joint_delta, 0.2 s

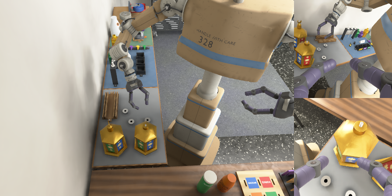R joints 9 55 -21 107 -60 -8 129, 358 -257 247, 28 59 -76, 91 -41 1, 42, tips 0 -30 145, 0 29 146. L joints 29 63 -11 123 -68 42 170, 289 184 514, -10 -93 -35, -92 -5 39, 20, tips 0 18 146, 0 -18 146. Torso joints 744. Base. Camera 886 114 1074, -54 -35 -77, -53 85 0

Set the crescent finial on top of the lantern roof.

R475577506513464558448501t500500500i500500500 L501500500500500500500499t500501500i500499500 B500500500
